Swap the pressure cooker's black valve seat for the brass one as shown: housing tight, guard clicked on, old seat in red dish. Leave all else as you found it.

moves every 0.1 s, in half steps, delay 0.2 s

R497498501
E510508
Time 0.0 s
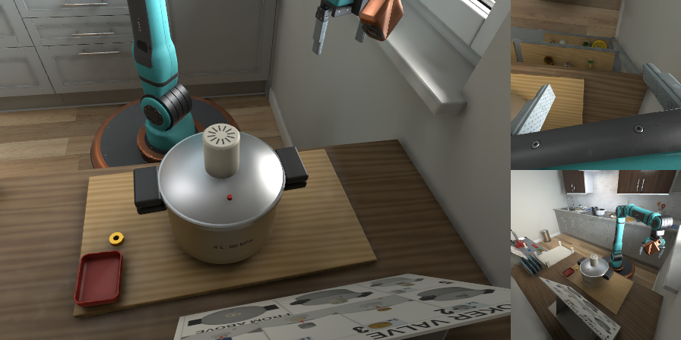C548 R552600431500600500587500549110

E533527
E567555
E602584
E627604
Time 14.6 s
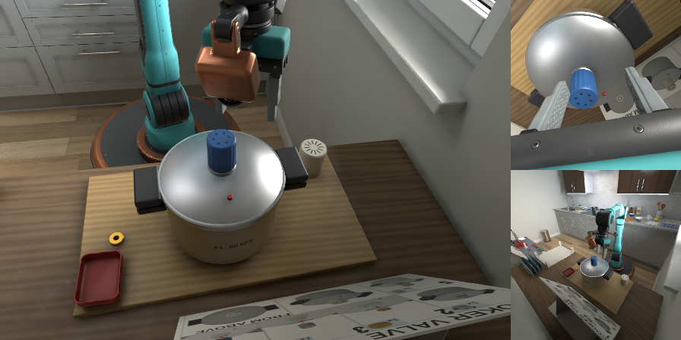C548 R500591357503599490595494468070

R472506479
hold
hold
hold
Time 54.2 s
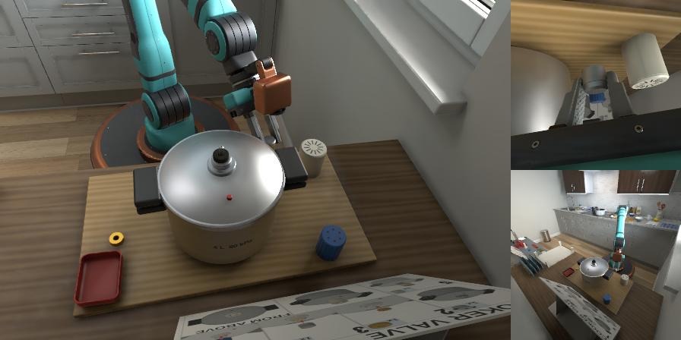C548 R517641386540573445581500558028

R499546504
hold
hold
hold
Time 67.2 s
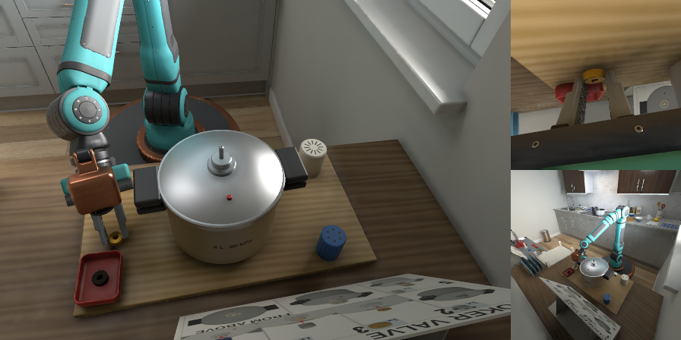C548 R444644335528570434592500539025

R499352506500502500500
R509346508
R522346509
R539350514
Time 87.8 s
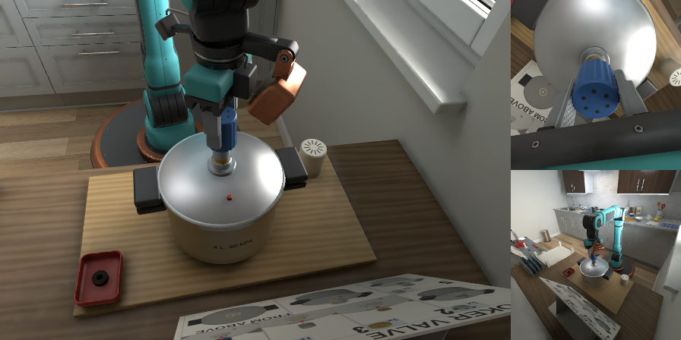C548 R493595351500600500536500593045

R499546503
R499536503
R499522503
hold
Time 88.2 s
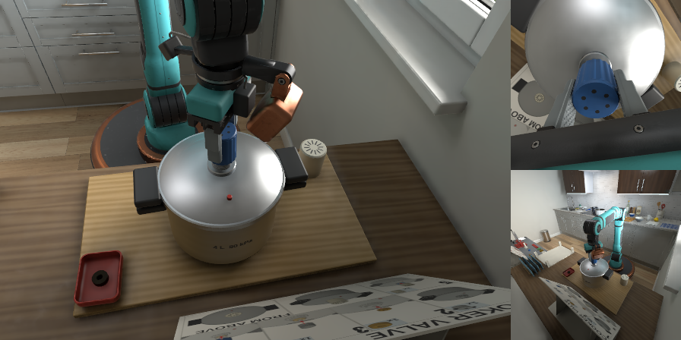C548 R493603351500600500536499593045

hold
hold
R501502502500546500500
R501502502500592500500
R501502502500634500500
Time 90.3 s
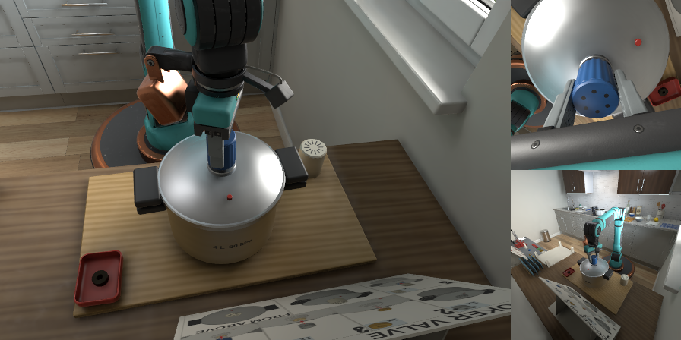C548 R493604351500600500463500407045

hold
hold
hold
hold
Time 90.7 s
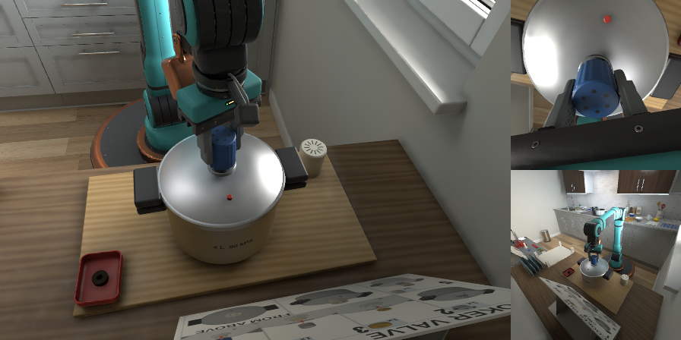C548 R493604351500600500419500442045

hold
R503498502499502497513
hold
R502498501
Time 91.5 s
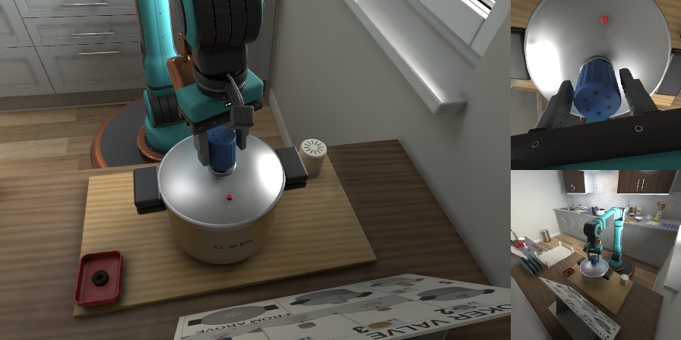C548 R493604350501600500417501444058

R500498503499370502500
R500498503499352501500
R500496503500344500500
R499498503500342500500
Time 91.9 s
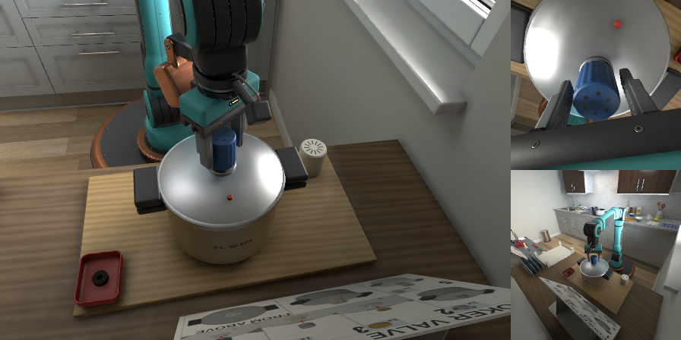C548 R493604350500600500449500414058

R499498502500342500500
R500498502498342500500
R500498502498342500500
R499496502498342499500
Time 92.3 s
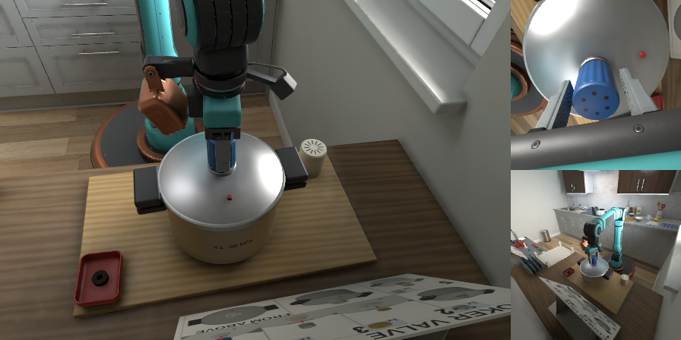C548 R493604350500600500539500408058

R499496502500342500500
R500496503500342500500
R499498503500340500500
R499498503500340500500
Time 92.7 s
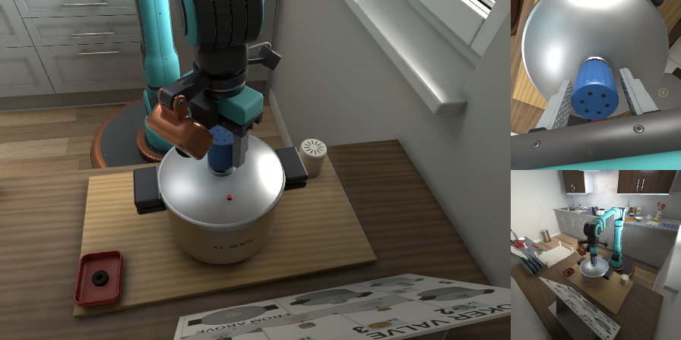C548 R493604350500600500590500457058

R498498502500340498500
R500498502500342500500
R499498502500342500500
R501498503498342499500
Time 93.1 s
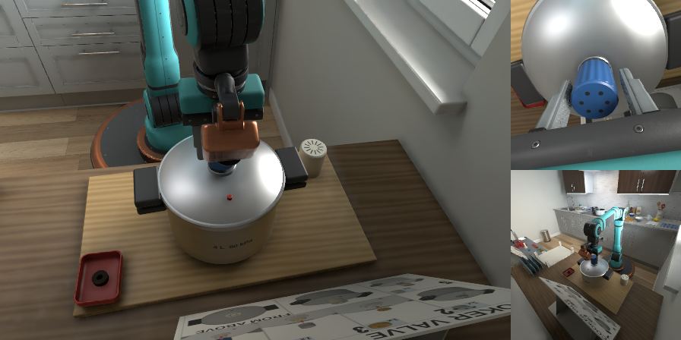C548 R493604350500600500588500548058

R500498503498342499500
R500498503500342500500
R499498503500342500500
R500498500500342500500
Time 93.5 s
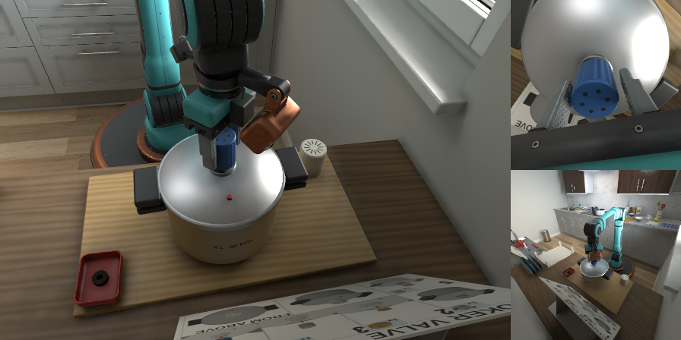C548 R493604351500600500534500594058

R500496502500340500500
R500496502500340500500
R499496502500340500500
R499498502500342500500
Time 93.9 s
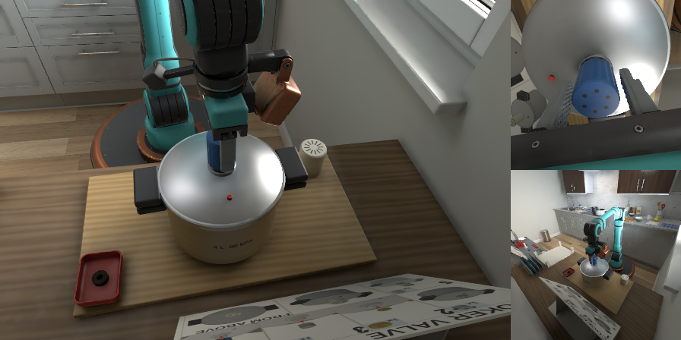C548 R493604350500600500453500588058

R499498501500342500500
R499498503500350500500
R499498503500388500500
hold
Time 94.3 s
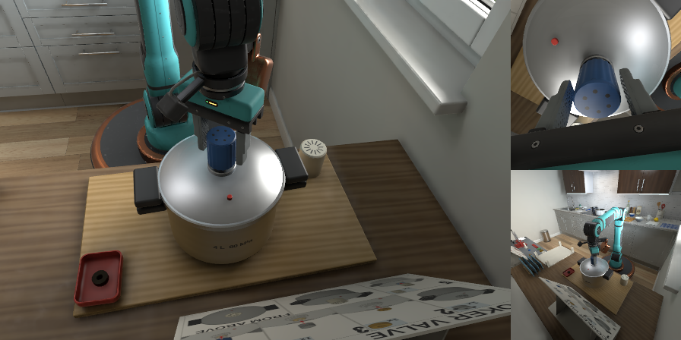C548 R493604350501600500403501525058

R500498502500472500500
R500498502500490500460
R500498502500496500460
R500498502500500500460
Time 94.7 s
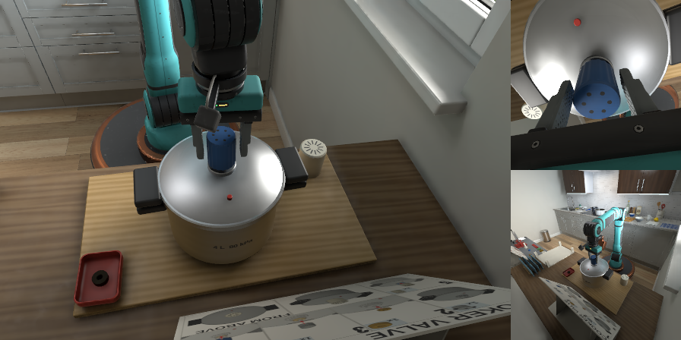C548 R493604350501600501401501486049

R502498502498500500490
R502498502498508500490
R502498502500546500490
R502498502500592500500
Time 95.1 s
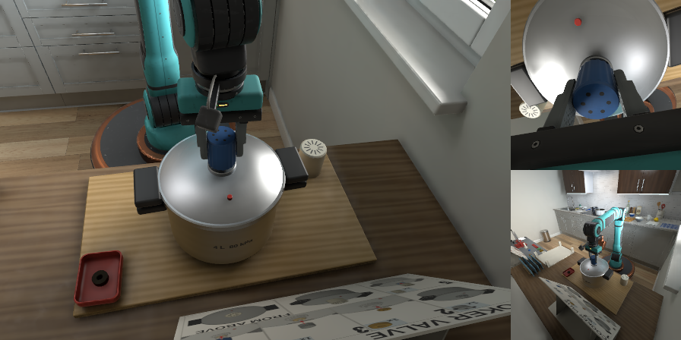C548 R493604350501600500401501486045

R502498502500630500500
R502498502500650500500
R500496502500658500500
R501496502500660500500
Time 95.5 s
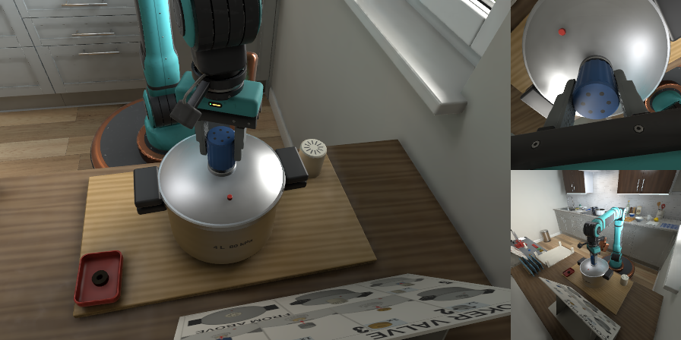C548 R493604350501600500408500539045

R501496502500660500500
R501496501501660501500
R501496503502660501500
R501496503502660501500
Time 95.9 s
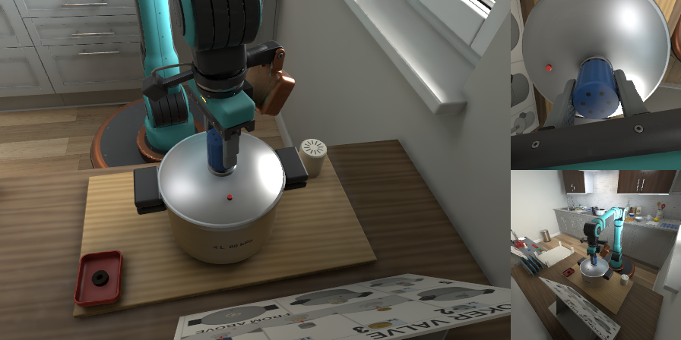C548 R493604350500600500476500597045

R502496502502662500500
R502496502502662500500
R502496501502662499500
R503496501502660499500
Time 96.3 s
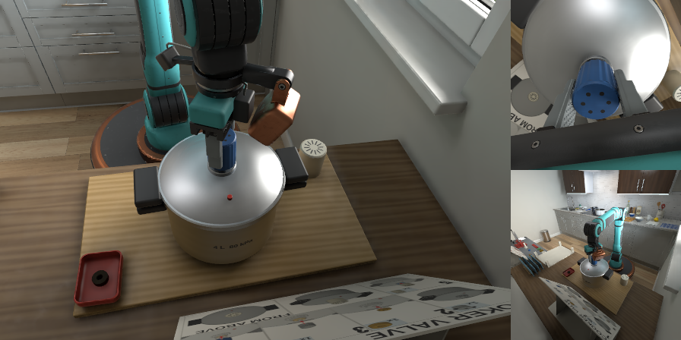C548 R493604351500600500556500583045

R501496502502660499500
R502496501501660498500
R502494501501660498500
R502494500500660498500
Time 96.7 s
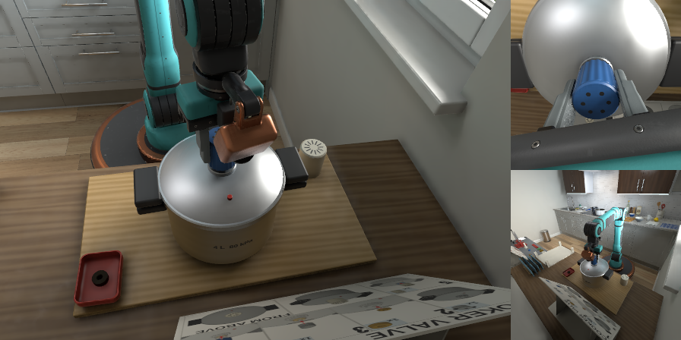C548 R493605351499600500599501514045

R502494502500660498500
R502494502500662498500
R503494501499662498500
R501494502499662498500
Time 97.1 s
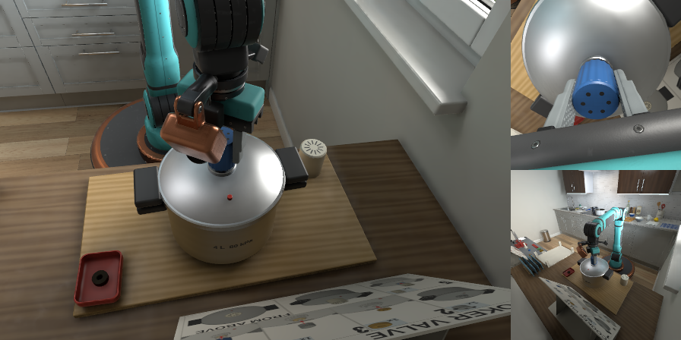C548 R493605351499600500583501445045

R501494501499660499500
R502494501498660499500
R502494501498660499500
R502494502498662500500
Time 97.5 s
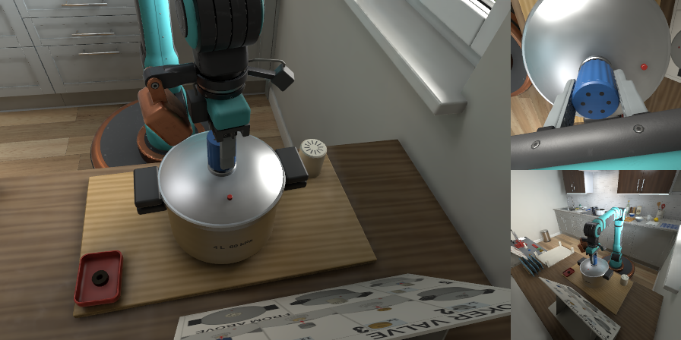C548 R493605351500600501504501400045

R500494502498662500500
R501494502500654500500
R501492502500614500500
R501492502500568500500
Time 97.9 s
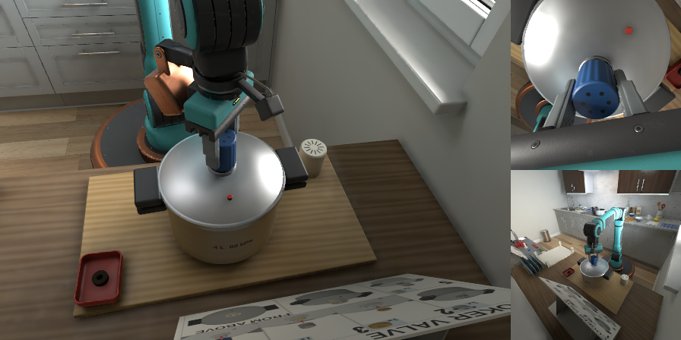C548 R493605350500600501436501423045

hold
hold
hold
hold
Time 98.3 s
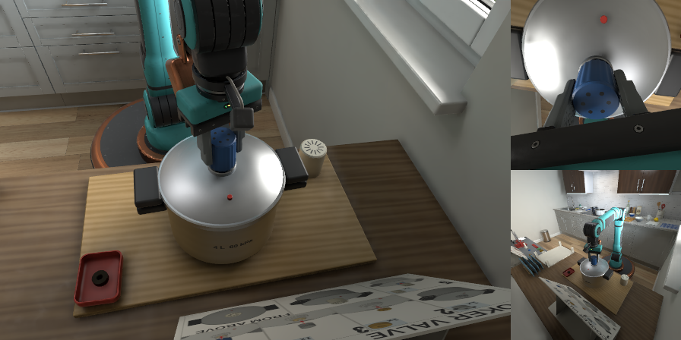C548 R493605350500600501417501445045

R501492503498500499513
hold
hold
hold
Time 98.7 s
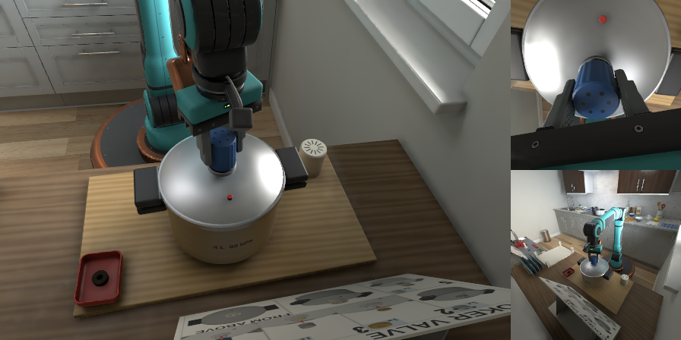C548 R493604351501600500417501445058

R499500502500492500500
R499498502500454500500
R499498502499408502500
R500498503499370502500
R500498503499350501500
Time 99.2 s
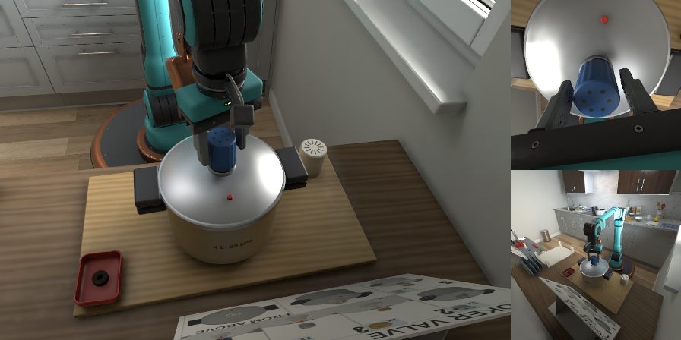C548 R493604350501600500427501432058

R501498502500344500500
R501498502500342500500
R500498502500342500500
R500498502498342500500
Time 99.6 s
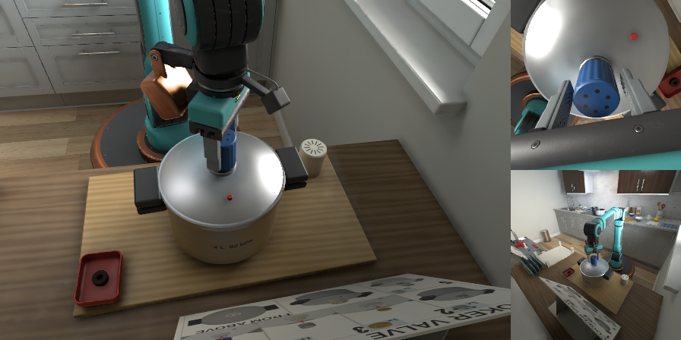C548 R493604350500600500498500400058

R500496502498342500500
R499496502498340499500
R499498502500340500500
R499498501500340500500
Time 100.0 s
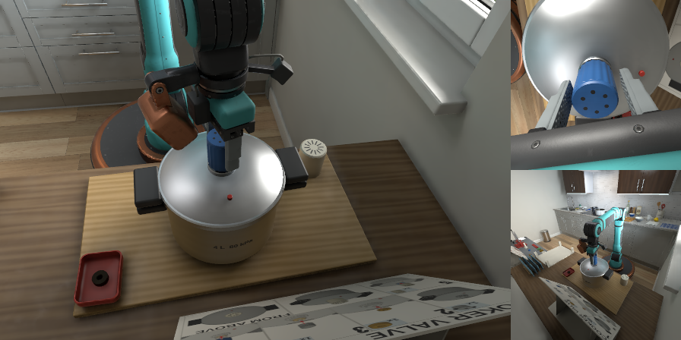C548 R493604350500600500565500424058

R499498503500342500500
R499498503499342498500
R499496504498342498500
R500498502498342500500
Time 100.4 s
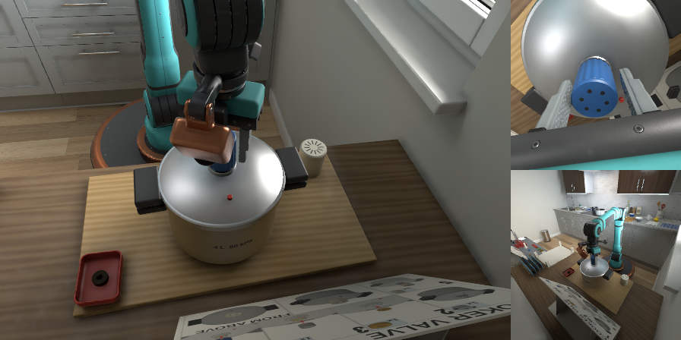C548 R493604350500600501600500508058

R499498502498340499500
R499498502500340500500
R499498502500340500500
R500496503500342500500
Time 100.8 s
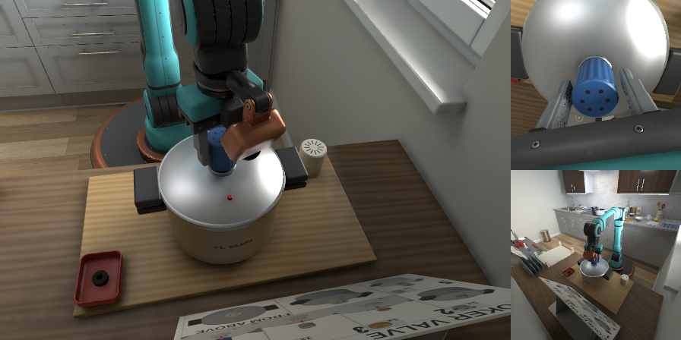C548 R493604350500600500561500579058

R499496503500342500500
R500498502500342500500
R500498502500342500500
R500498502500340500500
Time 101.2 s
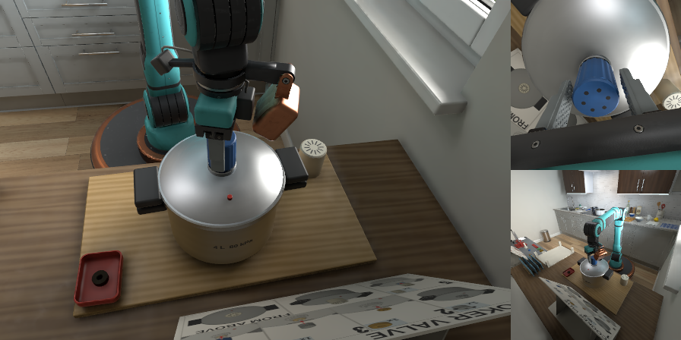C548 R493604351500600500493500600058

R499498502500340500500
R499498502500340500500
R500498503500342500500
R499498503500350500500
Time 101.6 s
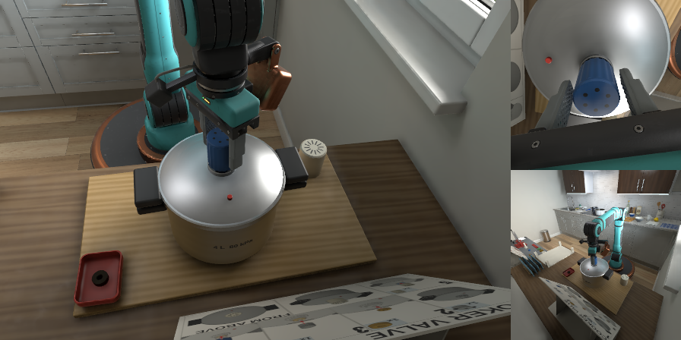C548 R493604350500600500415500553058

R501496502500388500500
hold
R500498502
R500498502500490500460
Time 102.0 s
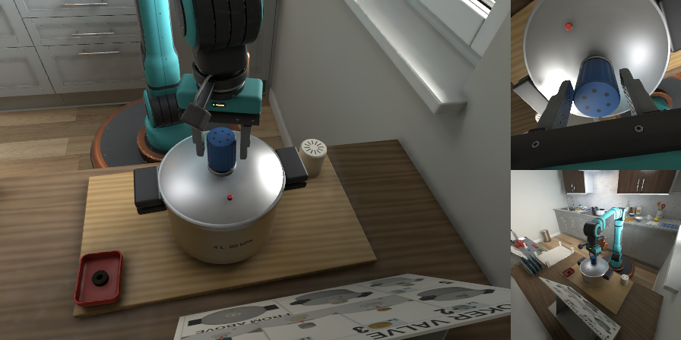C548 R493604351500600500400501493058

R500498502498496500460
R500498502498498500460
R500498502500500500490
R500498502500508500490
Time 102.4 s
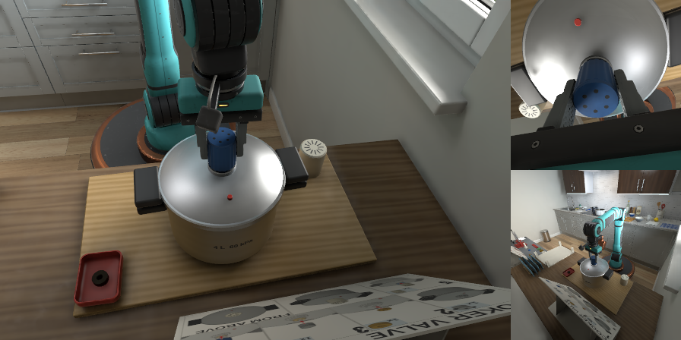C548 R493604350500600500401500485045

R500498502500548500490
R500498502500592500500
R502498502500630500500
R500498502500648500500
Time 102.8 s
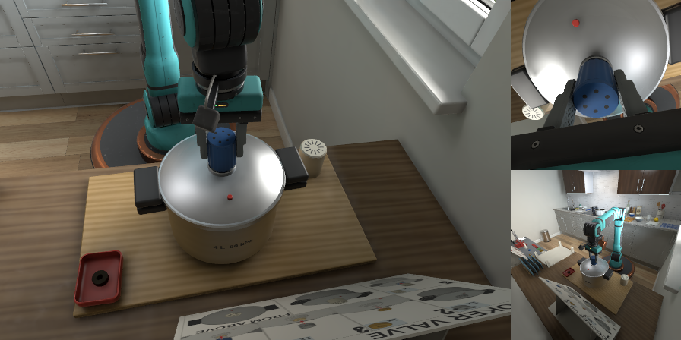C548 R493604350500600500400500502045

R500498502500656500500
R501496502500658500500
R501496502500660500500
R501496501500658500500
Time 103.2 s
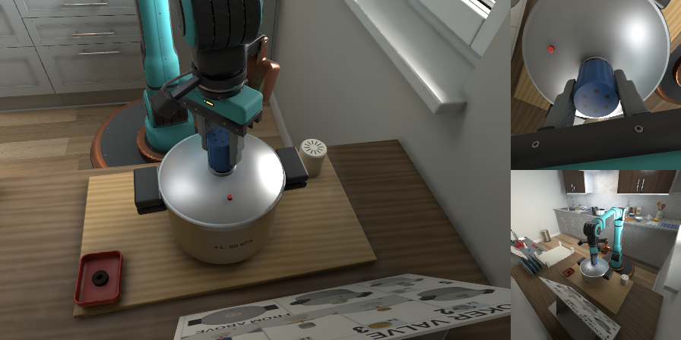C548 R493604350500600500439500580045

R501496503500658500500
R501496503500658500500
R502496502502660500500
R502496502502660500500
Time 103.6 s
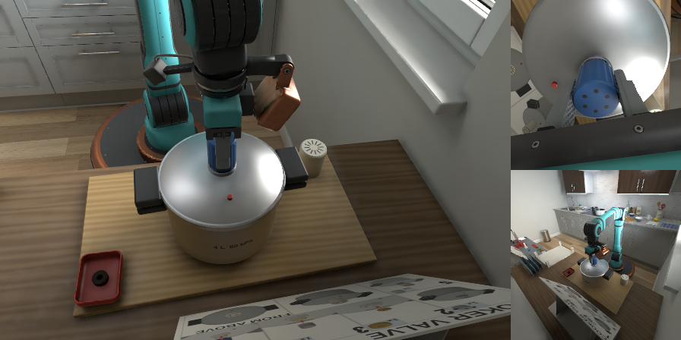C548 R493604350500600500518500598045

R502496501502660499500
R501496502502658499500
R501496502502658499500
R502496501501658498500
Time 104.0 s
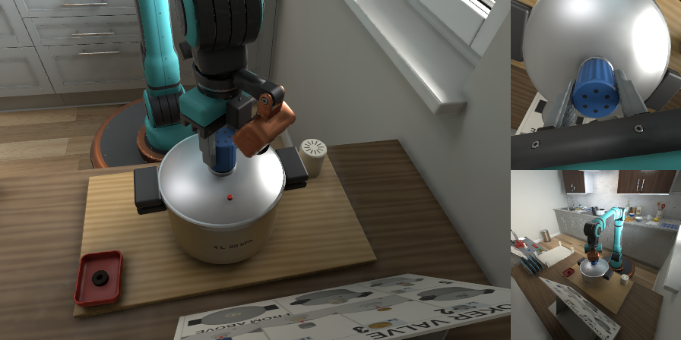C548 R493604351500600500585500553045

R502496501501660498500
R502494500500660498500
R502494502500660498500
R502494502500658498500
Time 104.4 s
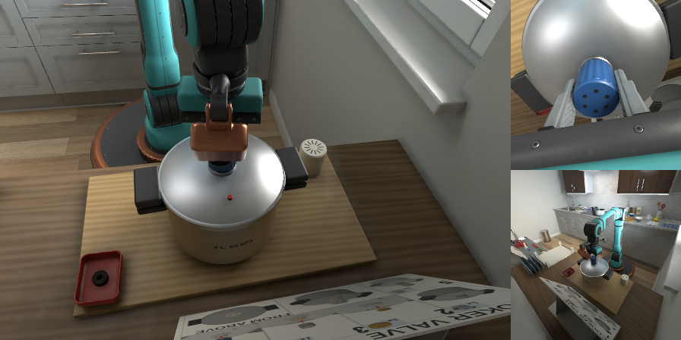C548 R493605351500600500596500472045

R501494502499658498500
R501494502499658498500
R501494501499660499500
R502494501498660499500
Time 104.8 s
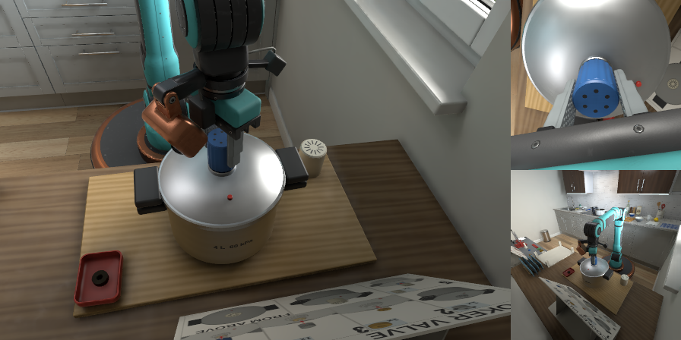C548 R493605351500600500553500415045

R499494502498660499500
R500494502500658500500
R500494502500658500500
R501494502500650500500
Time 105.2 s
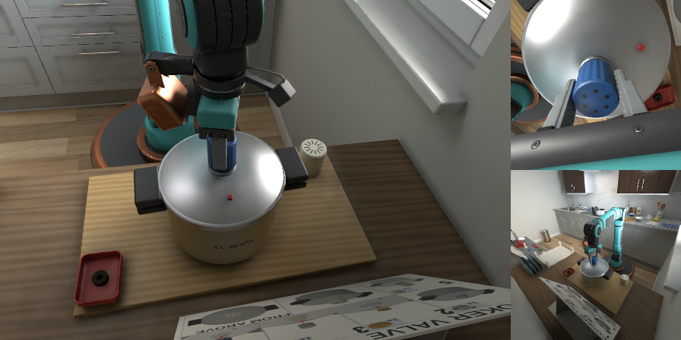C548 R493605350500600501463501407045

R501494502500612500500
R500492503500568500500
hold
R500492503
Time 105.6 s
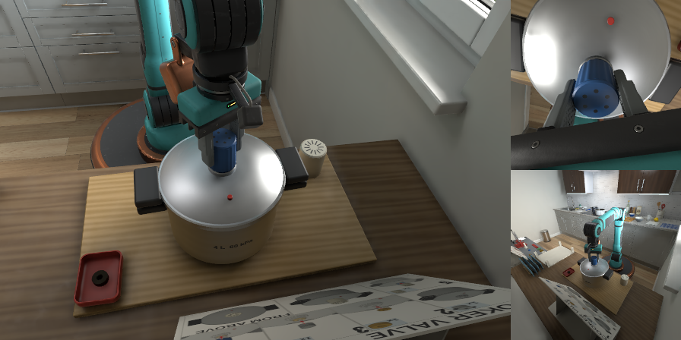C548 R493605350500600501420500441045

hold
hold
R501492503498500499512
hold
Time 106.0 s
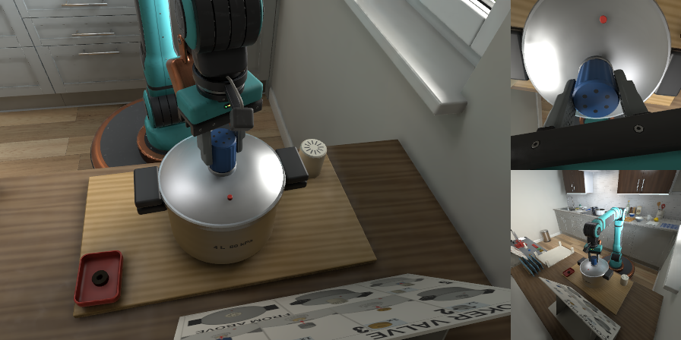C548 R493605350500600501417500444045

hold
hold
R500500500500492500500
R499500502500454500500
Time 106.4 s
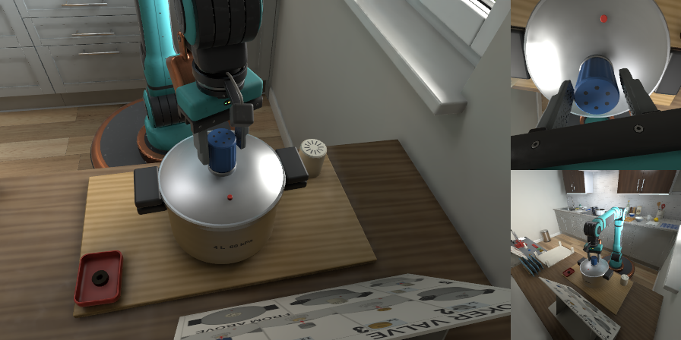C548 R493604351501600500417501444057

R499498502500408500500
R499498502499370502500
R500498503499352501500
R500498503498344501500
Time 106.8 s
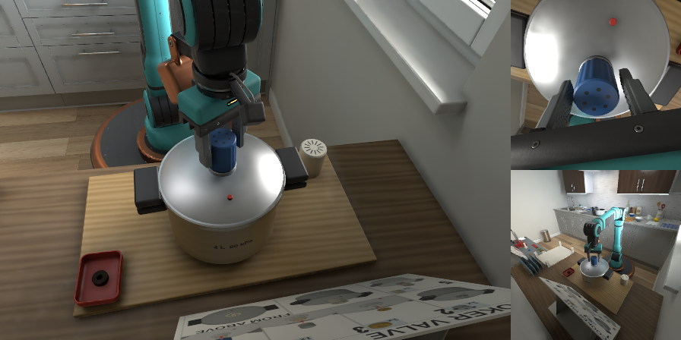C548 R493604350501600500441501419057

R499498503500342500500
R500498502500342500500
R500498502500342500500
R500498502498342500500
